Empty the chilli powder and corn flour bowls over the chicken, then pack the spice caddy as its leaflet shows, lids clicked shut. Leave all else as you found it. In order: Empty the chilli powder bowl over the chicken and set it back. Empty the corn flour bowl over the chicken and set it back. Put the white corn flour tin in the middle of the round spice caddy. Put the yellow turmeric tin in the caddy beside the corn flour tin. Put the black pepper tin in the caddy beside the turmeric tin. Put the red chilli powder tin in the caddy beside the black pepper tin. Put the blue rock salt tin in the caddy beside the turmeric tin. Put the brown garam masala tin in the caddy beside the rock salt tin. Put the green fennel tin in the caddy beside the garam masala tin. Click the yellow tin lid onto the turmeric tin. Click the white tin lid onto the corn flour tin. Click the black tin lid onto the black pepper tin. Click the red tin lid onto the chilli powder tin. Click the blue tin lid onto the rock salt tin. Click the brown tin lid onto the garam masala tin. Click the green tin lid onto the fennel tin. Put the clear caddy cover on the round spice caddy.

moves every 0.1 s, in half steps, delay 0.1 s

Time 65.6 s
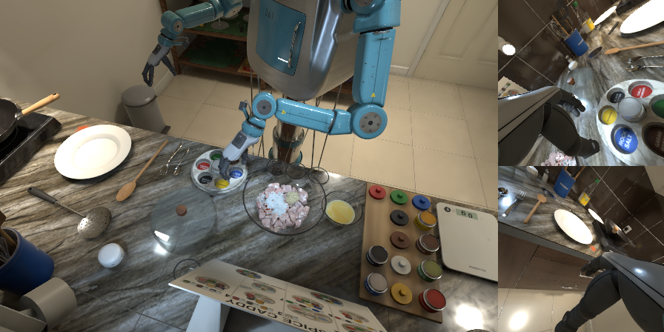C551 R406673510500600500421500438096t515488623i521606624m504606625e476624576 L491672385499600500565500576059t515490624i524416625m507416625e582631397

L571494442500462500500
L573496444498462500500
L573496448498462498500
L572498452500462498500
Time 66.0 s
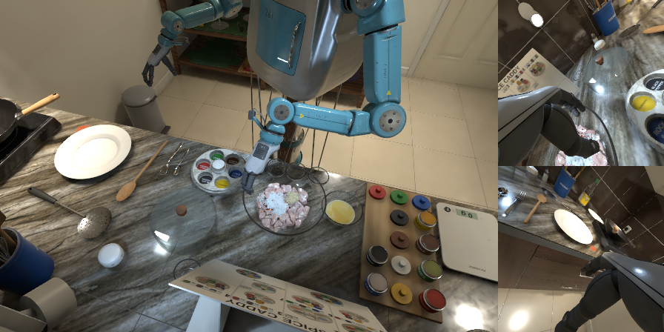C551 R406673510500600500421500438096t515488623i521606624m504606625e476624576 L507671373500600500541500591059t515490624i524416625m507416625e592629396

L574498454500462498500e541486497
L574500456500462500500
L573500458498462500500
L575500461500462498500
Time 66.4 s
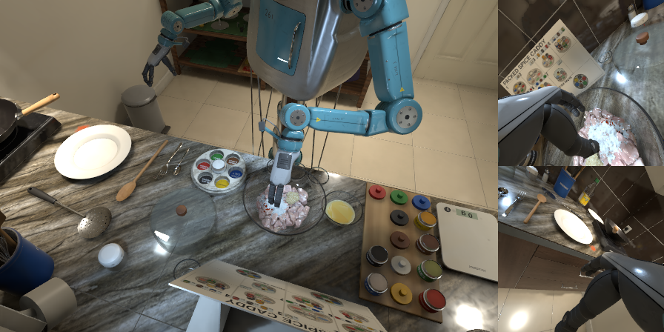C551 R406673510500600500421500438096t515488623i521606624m504606625e476624576 L522670363499600500514500599059t515490624i524416625m507416625e600626397

L577500465500462498500
L576500467500462500500
L578500471498464500500e535486508
L580500473498464498500e533484508
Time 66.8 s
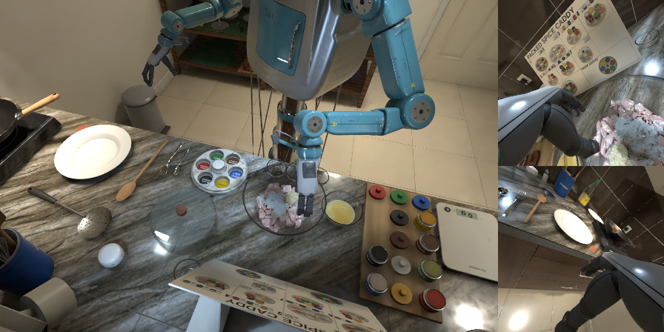C551 R406673510500600500421500438096t515488623i521606624m504606625e476624576 L538670356499600500487499599059t515490624i524416625m507416625e608623399

L579500475500462498500e531488512
L581500479500462498500e530490516
L581502481500462500500e530492518
L581502481500462500500e528492517
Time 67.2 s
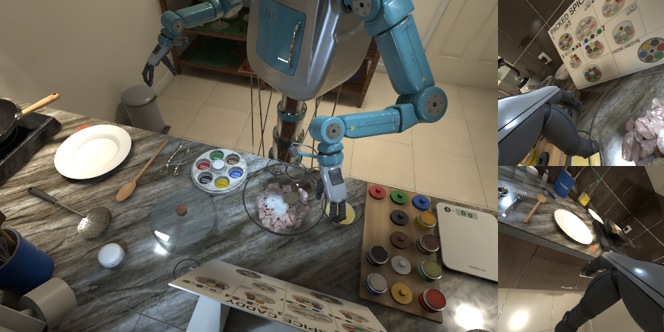C551 R406673510500600500421500438096t515488623i521606624m504606625e476624576 L556670351500600500460500592059t515490624i524416625m507416625e615621402

L582502484500462498500
L584502488500462498500
L586502490498462498500
L588502492498462498500
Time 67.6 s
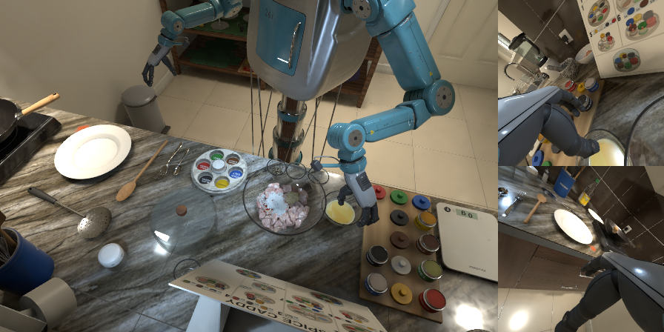C551 R406673510500600500421500438096t515488623i521606624m504606625e476624576 L573671348500600500436499577059t515490624i524416625m507416625e620620407

L589502494500462500500
L591504499500462500500e523492527
L593504501500462498500e521492527
L594504503500462498500e519494526
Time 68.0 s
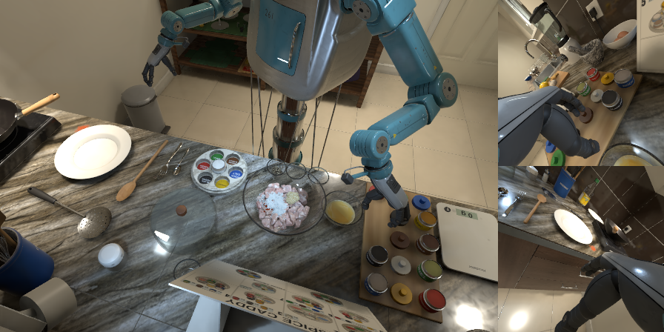C551 R406673510500600500421500438096t515488623i521606624m504606625e476624576 L592671347499600500417500557059t515490624i524416625m507416625e625618413

L596506507500462498500e517498530
L598508509500464498500e517498530
L599512512500464500500e515496530
L603516514498464500500e513496530
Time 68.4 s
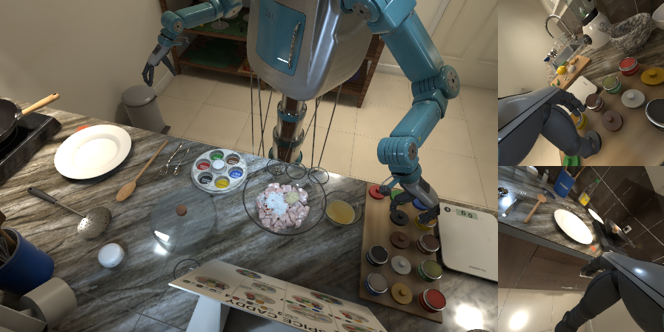C551 R406673510500600500421500438096t515488623i521606624m504606625e476624576 L613673349500600501405499532059t515490624i524416625m507416625e629618419

L589522516498468498500e507500523
L561528513500478498500
L531524508500488498500
L512510501
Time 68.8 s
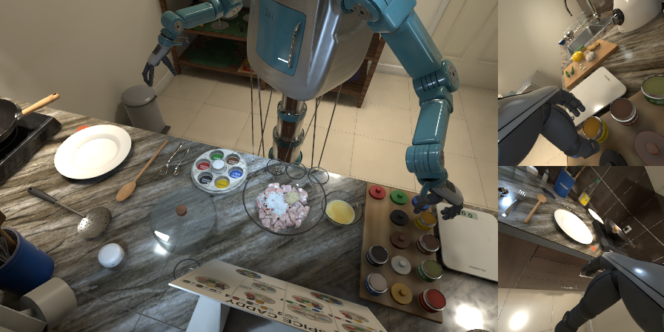C551 R406673510500600500421500438096t515488623i521606624m504606625e476624576 L629678352500600500401500512059t515490624i524416625m507416625e629618423

L502502500
L500500500500500500500
hold
hold
L498518500
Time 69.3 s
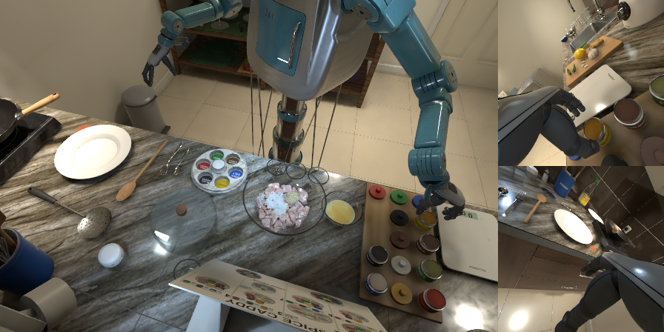C551 R406673510500600500421500438096t515488623i521606624m504606625e476624576 L630678352500600500401500511059t515490624i524416625m507416625e629618423

L498536500
L500544500
L500538500
L500524500
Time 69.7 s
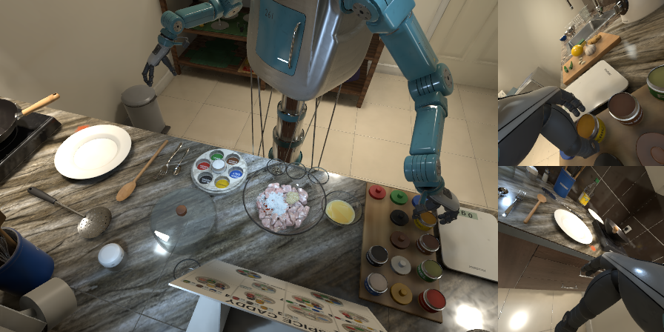C551 R406673510500600500421500438096t515488623i521606624m504606625e476624576 L630686352500600500401500511059t515490624i524416625m507416625e627621423

hold
hold
Lt500496500i500503500m500503500
Lt500490500i500508500m500508500
Lt500498500i500501500m500501500
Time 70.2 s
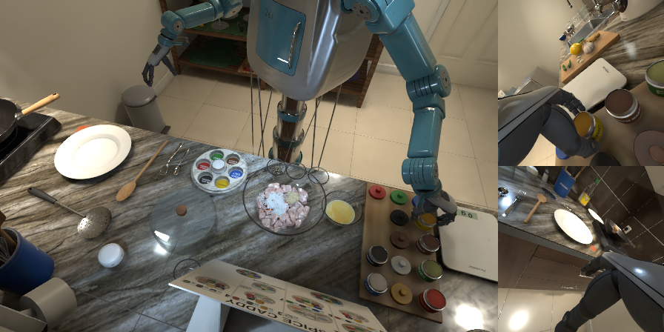C551 R406673510500600500421500438096t515488623i521606624m504606625e476624576 L630687352500600500401500511053t515487624i524419626m507419625e626621422

Lt500494500i500502500m500502500
Lt500499500i500502500m500502500
Lt500496500i500505500m500505500
Lt500501500i500505500m500505500
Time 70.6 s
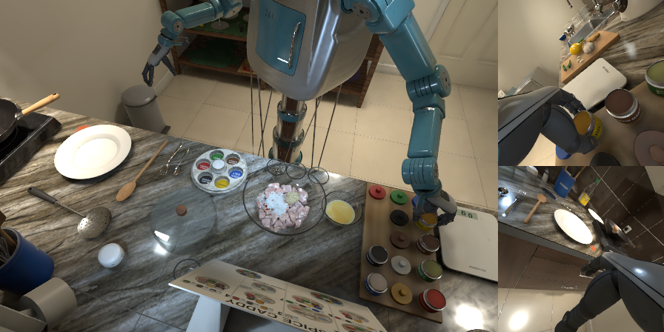C551 R406673510500600500421500438096t515488623i521606624m504606625e476624576 L630687352500600500401500511047t515484625i524422626m507422625e626621422

Lt500499500i500501500m500501500
Lt500493499i499502499m500502499
Lt501485498i499505499m500504499
Lt501483497i499507499m500507498
hold
Lt501484497i499509499m500509498
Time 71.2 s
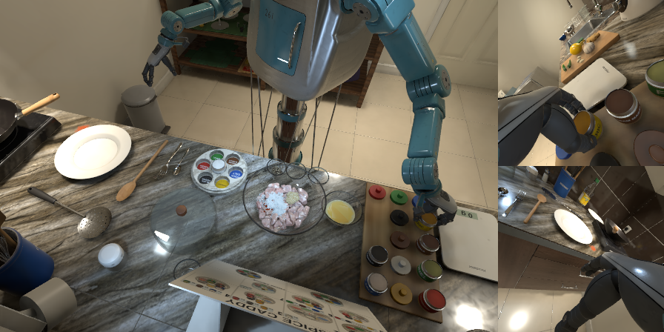C551 R406673510500600500421500438096t515488623i521606624m504606625e476624576 L630687352500600500401500511043t515481624i524423625m507423625e626621422

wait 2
L500488500
L496474500500502500500
L482454496500512500500e518482500
L463440490500524500500e523476497
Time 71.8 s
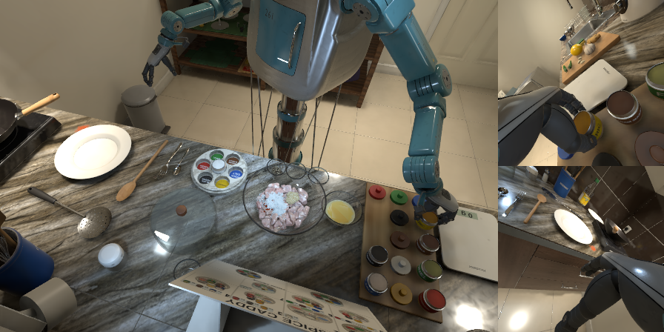C551 R406673510500600500421500438096t515488623i521606624m504606625e476624576 L629684352500600500401500513043t515482624i524424625m507423625e628620423

L442442483500532500500e516478488
L424452479500536500500
L418464480502538500500
L416472482500540500500
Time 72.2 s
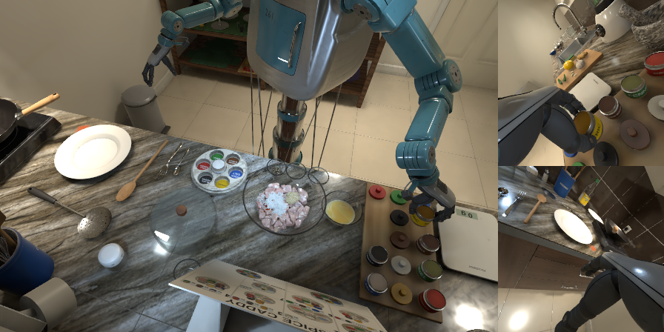C551 R406673510500600500421500438096t515488623i521606624m504606625e476624576 L616672348500600500407500536043t515482624i524424625m507424625e630616419

L415480484500538500500
L417482486500538500500e494492467
L419486488500538502500e496488465
L419488490502540502500
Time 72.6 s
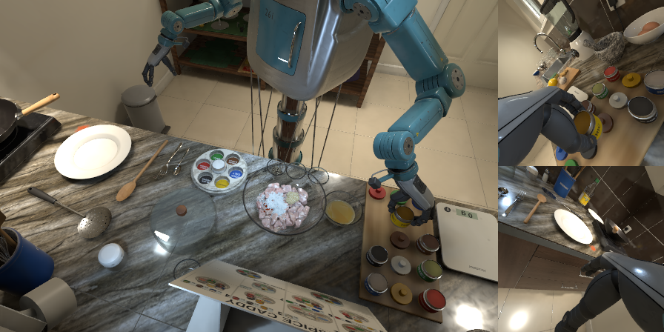C551 R406673510500600500421500438096t515488623i521606624m504606625e476624576 L598668345501600500421501561043t515482624i524424625m507424625e629615412

L420490493502538502500
L420492495500538500500
L422494497500538500500
L421494501500540502500
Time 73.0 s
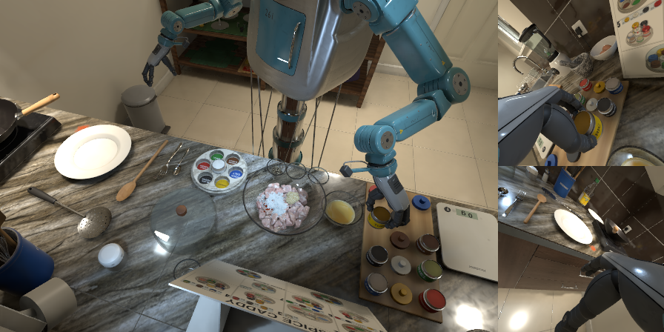C551 R406673510500600500421500438096t515488623i521606624m504606625e476624576 L581666343501600500441500581043t515482624i524424625m507424625e625614406

L421494503500540502500e485492470
L423496505500538502500e482492468
L423496507500538502500
L422498509500538500500
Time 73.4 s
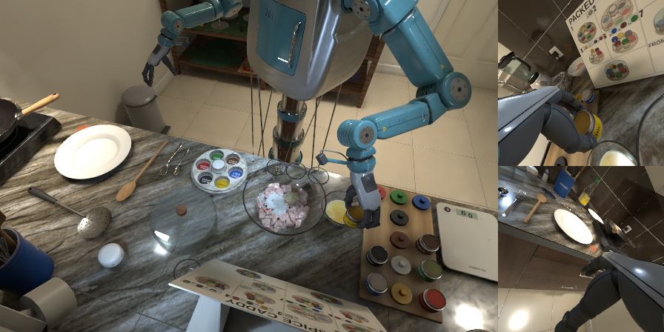C551 R406673510500600500421500438096t515488623i521606624m504606625e476624576 L565665344500600500466500594043t515482624i524424625m507424625e622613399

L422498511500538500500
L422498511502538502500
L422498515502538502500
L419498519500540502500
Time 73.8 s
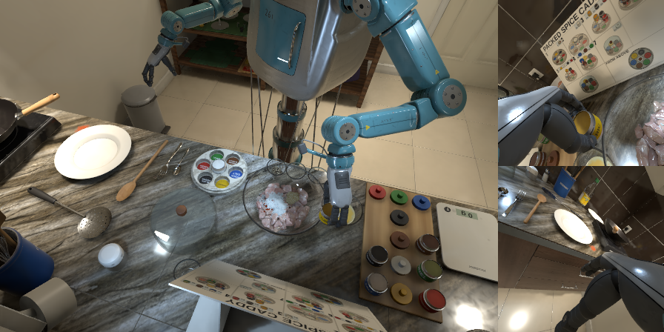C551 R406673510500600500421500438096t515488623i521606624m504606625e476624576 L548665346500600500493500600043t515482624i524424625m507424625e615615394

L419500523500540500500
L419500525500538500500
L418500531500538502500
L417500535502538502500
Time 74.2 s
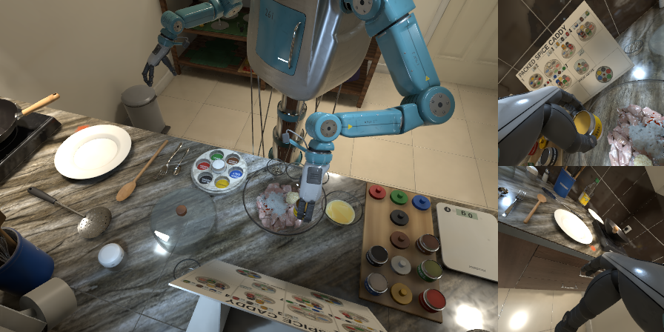C551 R406673510500600500421500438096t515488623i521606624m504606625e476624576 L531665351501600500522500598043t515482624i524424625m507424625e607618391

L415500538502538502500
L412498544500538502500e449516490
L409498552500534500500e440520495
L409500558500526500500e429528504
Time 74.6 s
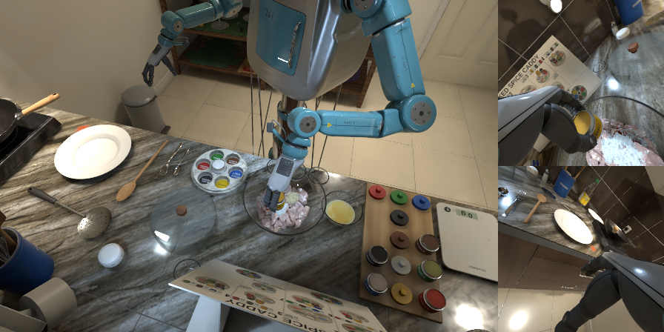C551 R406673510500600500421500438096t515488623i521606624m504606625e476624576 L512665360500600500548500588043t515482624i524424625m507424625e596622389

L408500562500514500500
L410502566500506502500
L411504570
L415510573
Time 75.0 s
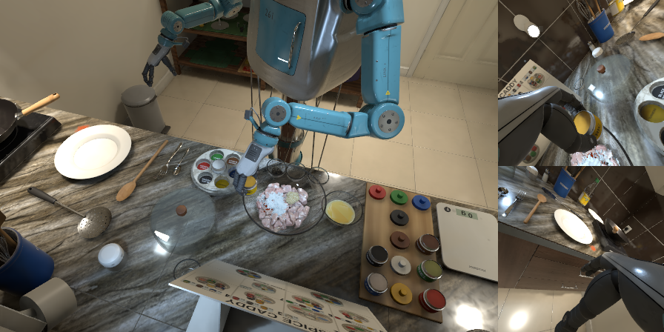C551 R406673510500600500421500438096t515488623i521606624m504606625e476624576 L493666373500600500556500583043t515482624i524424625m507424625e577629394

L421522571
L430536568e433516538
L452544549
L475542525
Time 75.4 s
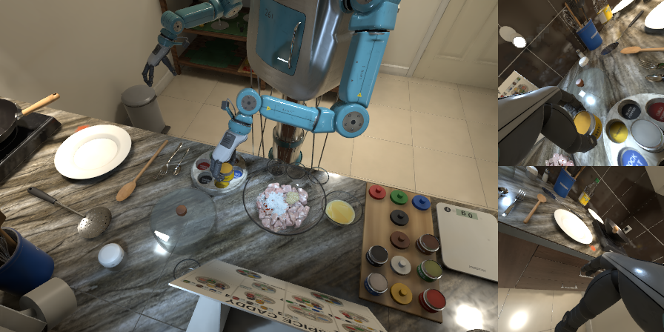C551 R406673510500600500421500438096t515488623i521606624m504606625e476624576 L477671387500600500556500583043t515482624i524424625m507424625e563633402

L493528509
hold
hold
hold
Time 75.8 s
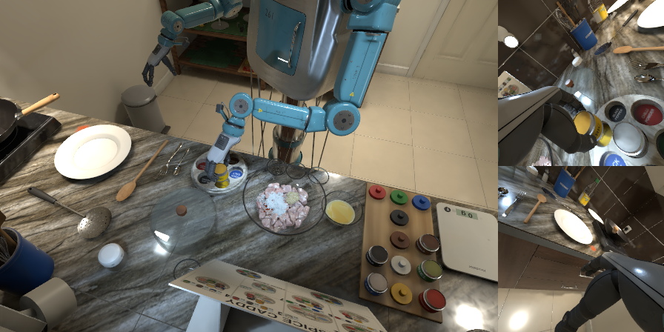C551 R406673510500600500421500438096t515488623i521606624m504606625e476624576 L475676389500600500556500583043t515482624i524424625m507424625e563634404

hold
L502520500
L502540502t500484497i500508499m499508498
L502546502
L500540500
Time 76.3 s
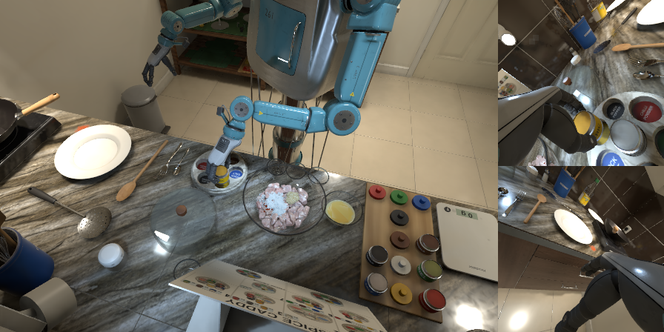C551 R406673510500600500421500438096t515488623i521606624m504606625e476624576 L476681389500600500556500583043t515482624i524424625m506424625e563635405

L500536500
L500530500
L500518500
hold
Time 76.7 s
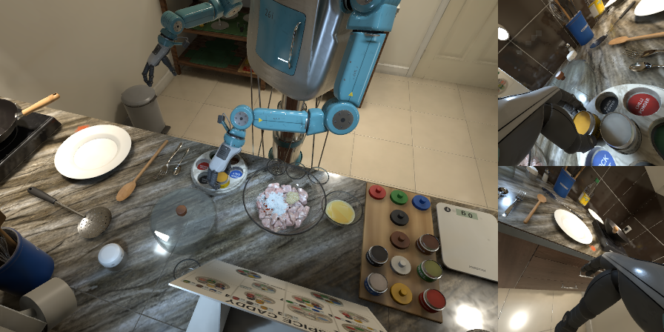C551 R406673510500600500421500438096t515488623i521606624m504606625e476624576 L476688389500600500556500583043t515482624i524424625m506423625e563636407

hold
L500500500t501488498i499506499m500506498
Lt500496500i500502500m500502500
Lt500501500i500499500m500499500
Lt500501500i500499500m500499500
L500500500t500502500i500498500m500498500
Lt500502500i500498500m500498500
hold
L500486500
